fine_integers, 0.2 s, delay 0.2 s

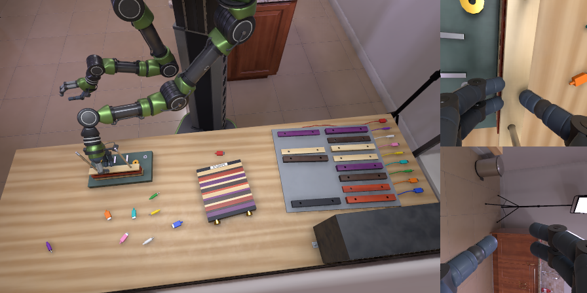R 359 -552 967, 62 -74 -26, 17 -20 97, 34, tips 0 -26 146, 12 25 146, -12 25 146. L 641 -155 965, 19 10 -98, 89 41 21, 15, tips 0 14 142, 12 -18 146, -12 -18 146. Base. Camera 878 432 1923, -45 -15 -88, -32 95 0
35908,-55239,96731,17482,6413,4884,3432,0,-2649,14575,1151,2493,14647,-1152,2494,14647,64080,-15494,96541,16305,25420,2809,1506,0,1450,14210,1152,-1772,14601,-1152,-1761,14595,0,0,0

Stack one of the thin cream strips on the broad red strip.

35904,-55228,96736,17464,6411,4881,3403,0,-2614,14491,1151,2432,14638,-1151,2432,14638,64060,-15426,94893,16303,25416,2811,0,0,-645,13012,1151,-259,14084,-1152,-251,14087,2,0,1
